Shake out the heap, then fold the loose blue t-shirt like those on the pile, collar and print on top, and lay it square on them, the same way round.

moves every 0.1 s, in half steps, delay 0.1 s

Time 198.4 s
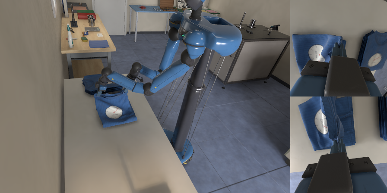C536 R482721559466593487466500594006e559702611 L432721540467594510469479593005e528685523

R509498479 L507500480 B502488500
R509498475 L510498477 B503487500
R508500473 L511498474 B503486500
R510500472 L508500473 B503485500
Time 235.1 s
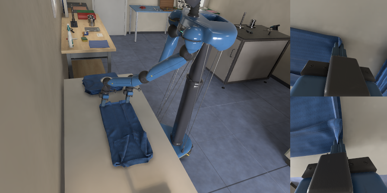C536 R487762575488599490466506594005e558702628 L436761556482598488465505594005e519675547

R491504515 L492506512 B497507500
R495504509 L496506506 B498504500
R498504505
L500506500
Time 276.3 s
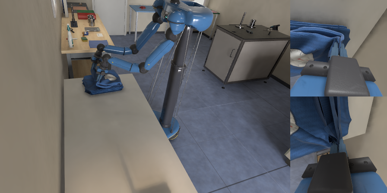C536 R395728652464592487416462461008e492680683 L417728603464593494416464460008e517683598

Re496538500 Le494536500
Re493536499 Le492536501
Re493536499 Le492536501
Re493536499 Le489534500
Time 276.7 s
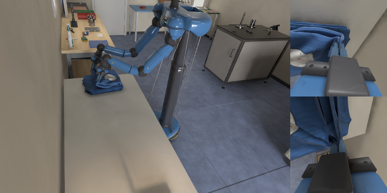C536 R395728652464592487416462461008e491688682 L417728603464593494416464460008e516692598

Re491534499 Le489534500
Re490534497 Le489534500
Re490534497 Le487534501
Re490534497 Le487532501
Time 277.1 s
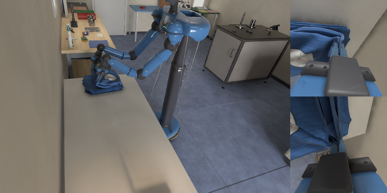C536 R395728652464592487416462461008e490696682 L417728603464593494416464460008e514699598

Re488532498 Le487532501
Re488532498 Le487532501
Re488530496 Le486530502
Re488530496 Le486530502
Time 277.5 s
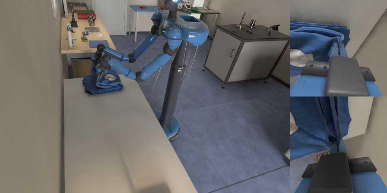C536 R395728652464592487416462461008e487703681 L417728603464593494416464460008e511707599

Re488530496 Le486530502
Re486528497 L500500500e486528502
Re488524496 Le486526502
Re490522497 Le487520501
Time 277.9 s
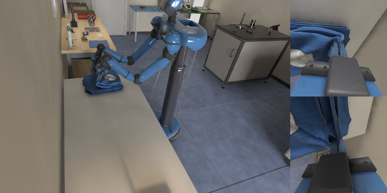C536 R395728652464592487416462461008e484710680 L417728603464593494416464460008e508713599

R500500500e491518499 Le489516500
Re493514499 Le492514501
Re494512500 Le494512500
Re496510500 Le494510500
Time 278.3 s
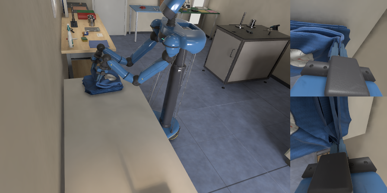C536 R395728652464593487416462461008e482714679 L417728603464593494416464460008e505717599

R500500500
Re498506501 L500502500e497506499
Le497506499
hold
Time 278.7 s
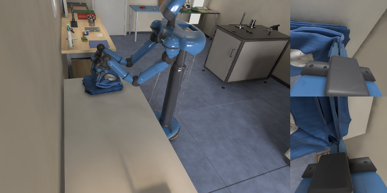C536 R395728652464592487416462461008e481715679 L417729603464593494416465460008e504719599

hold
hold
L502500499
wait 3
R498504501500500496500 L497502499503500497500
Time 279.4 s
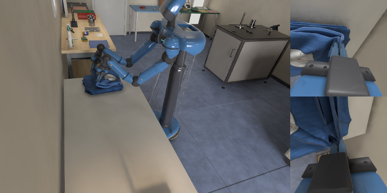C536 R395728651464593487416462461008e481716679 L417728603464593494416464460008e504719599

R496506500503500492500 L497506497504500494500
R492508497504500490500 L494508496503500492500
R491512495504500490500 L492510497505502491500
R490516496504500488500 L490514496506502489500
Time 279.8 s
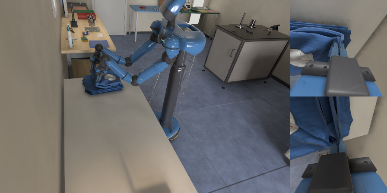C536 R394730651470595489414469460008e479713678 L416730602469595496414470459008e502718599

R488518496504500488500 L489520494505500487500
R488524496504500488500 L486522493505500485500
R487526495505500487500 L486526493507500484500
R484528493505500487500 L486528493506500483500
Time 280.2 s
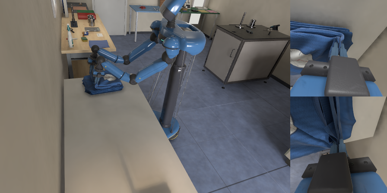C536 R391735650480598492411478460008e474708677 L413735601479598500411481459008e498713597

R484528493505500487500 L488528492506502483500
R486526493504500490500 L488526492508502482500
R490522496504500490500 L489522494506500483500
R492520497504500490500 L490518496505500485500
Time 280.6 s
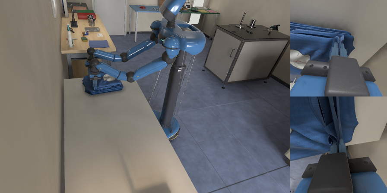C536 R388741648489599496410488459008e469700675 L410741599493600505409496459008e492706595

R495516498504500490500 L492516497507500484500
R495514498504500490500 L495514498507500484500
R497512499504500490500 L497510499505500487500
hold
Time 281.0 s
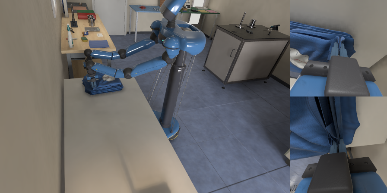C536 R386744648498600499409497459008e464691673 L409744599505599509409508459008e486697593

R498508501501500497500 L498504501501500497500
hold
hold
R500508500
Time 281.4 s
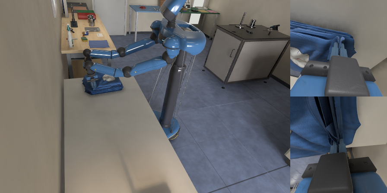C536 R386744648500600500409499459008e462686672 L409744599507599510409511459008e484694593

hold
R500508500500500500540 L498504501500500500540
R497508499498500501540 L496504500499500503540
R492508497499500503540 L490502497500500504540
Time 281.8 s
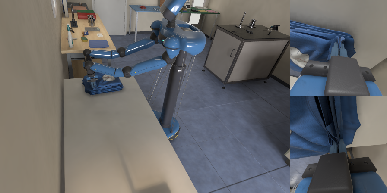C536 R386744648499600499409499459008e463687672 L409744599507599510409511459008e484694593

R487506495498500505540 L487502495500500504540
R486506493498500505540 L484502493500500504536
R487504495498500505529 L484500493
R487498495498498505500 L487496495502500504500
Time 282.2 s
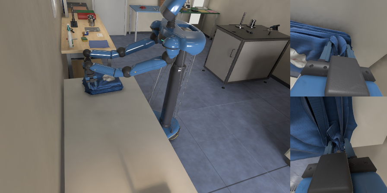C536 R384744647496600498409496459043e462686672 L406744598504599510409508459051e484693592

R487498495498498505500 L487496495500500506500
R487498495499500507500 L487498495500500506500
R489500494 L490498496
hold
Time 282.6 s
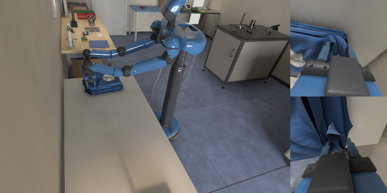C536 R381744646492600497409491459051e462684672 L403744597501599511409505459052e483691591

R497500499 L497500499
hold
hold
hold
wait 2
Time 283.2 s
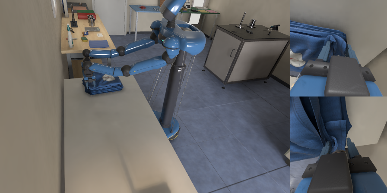C536 R381744645492600497409491459051e461683672 L403744596501599511409505459052e482690591

hold
R505500507 L502500506 B502501501
R511500515498502501500 L508500514500502500500 B505501503
R515504520 L512500519 B509502505
R517504526500502500500 L514502523500502500500 B511502506
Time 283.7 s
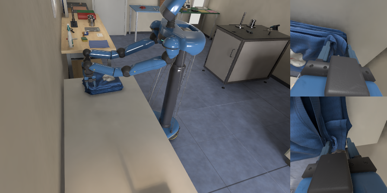C536 R381744646491600496409491459051e462688672 L403743597500599511409505459052e482692591

R520504528502504499500 L515502526500504500500 B512503507
R523502530 L518502527 B512503507
R522500528500502500500 L517500526500502500500 B512503507
R518500523500502500500 L515500520500502500500 B510502506
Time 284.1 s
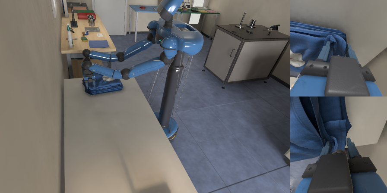C536 R381744645492600497409491459051e461698671 L403744596500599511409505459052e482697590

R511502517 L508500514 B507501504
R506502509 L506500509
R503500503
hold
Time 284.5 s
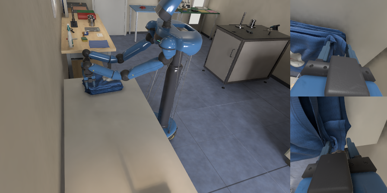C536 R380744645492600497410491458051e460702671 L402744596500599511409505459052e481700589

hold
hold
hold
R500500500
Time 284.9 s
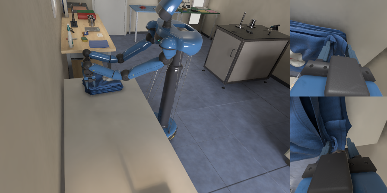C536 R380744645492600497410491458051e460702671 L403744596500599511409505459052e481700589

hold
R497500499 L497500499
R492502497 L491502495
R487502495501500497500 L489504494
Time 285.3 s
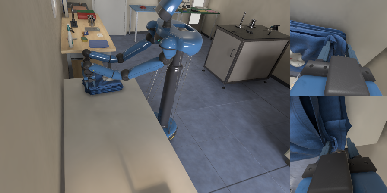C536 R380744645492600497409491458051e460702671 L402744596500599511409505459052e481700589

R486504493 L489506494501500502500
R487504495 L488504492
R487502495 L489502494
R487502495500502500500 L487502495499500503500
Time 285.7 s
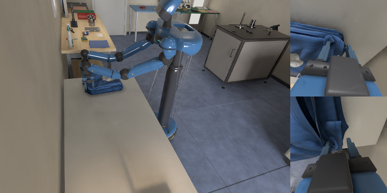C536 R377744644493600497409493458051e457697670 L400744595500599511409504459052e479697588

R487502495 L487504495
R486502493 L486502493501500502500
R486504493 L486502493502500504500
R486504493 L487502495
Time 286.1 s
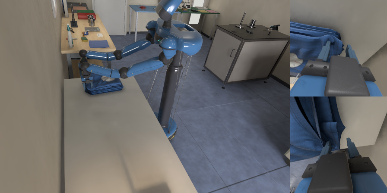C536 R375745643494600497409493459052e455692669 L397745594499599511409503459052e478694588

R487502495 L487502495499500503500
R485502495 L486502493499500503500
R484502493 L487504495500500504500
R490504496501500502500 L490500496
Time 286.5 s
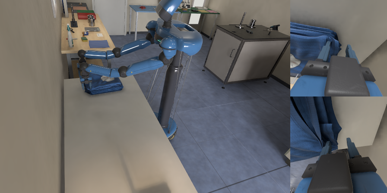C536 R372745642494600497409493459051e452686668 L394745592497599511409501459052e476691587

L495500498
R497500499
hold
hold
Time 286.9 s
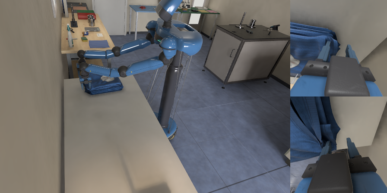C536 R371745641493600498409493459051e451683667 L393745592496599511409501459052e476690587

R497498499499500503500 L500498500499500503500
R500494500498500505500 L500496500496500506500
R500490500496498506500 L500492500494498507500
R500486500496498506500 L500486500496498506500
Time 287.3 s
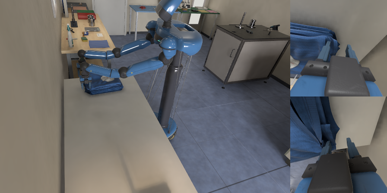C536 R371744641491600497409490459051e452686667 L393744592493599509409497459052e477693587

R501480502497500508500 L501478502495500509500
R503472501497500510500 L503474501494500511500
R504462500497500510500 L503464503495500513500
R507456501496500510500 L505454502495498513500
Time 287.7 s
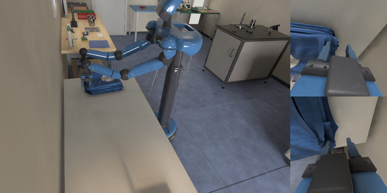C536 R371739641484599494410483459051e455693669 L393739592486599505410489458052e480698588

R508450503495500513500 L508450503493498514500
R509450505495500513500 L509450505491500515500
R510454504495500513500 L510452504492500516500
R510458504495500515500 L510458504493498516500
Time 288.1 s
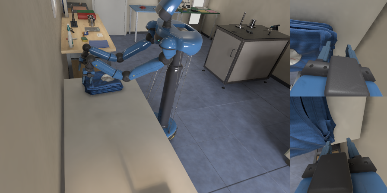C536 R373728642475596490413473460051e458700670 L395728593474597500412476459052e483703590

R510464504495500515500 L510466504493498514500
R508472503495500513500 L508472503492500516500
R506480504495500513500 L505480502493500516500
R505486502496500512500 L503486503495500513500
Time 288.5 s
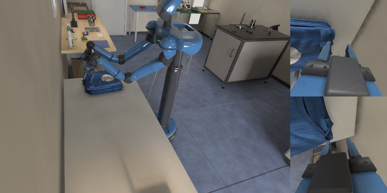C536 R375721643464592486416462461051e462705671 L397721594462592494416463460052e487708593

R503492501497500508500 L503492503495500509500
hold
hold
hold
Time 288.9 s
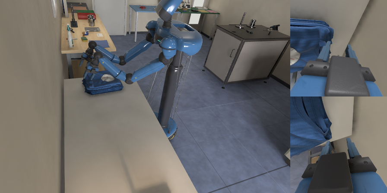C536 R375719643460590485418457462051e464708672 L398719594457590492418458461052e489711594

R504500500502500499460 L504500505501500497460
R512500502501500497460 L511500511501500497460
R516502502501500497460 L517502515501500497460
R521504504503500497500 L521506520
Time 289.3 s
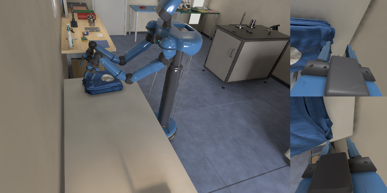C536 R377720643461591485418458462049e464708672 L399720595459591492418459460052e489711594

R526510505502500495460 L523510525501500497500
R528514506501500493473 L527514528502500495464
R533520506503500492500 L530520531502500495500
R533526508503500492500 L530526531502500495500
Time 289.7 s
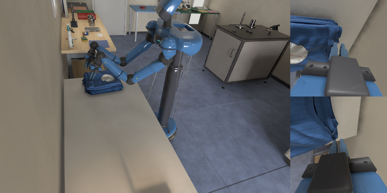C536 R382722644464593487416462461011e467711672 L404723601461592493417462460012e492714596

R531530507503500492500 L526530526501500493500
R526532507504500490500 L522532521501500493500
R519530505503500490500 L516528517502500495500
R514526503503500492500 L512526513504500494500
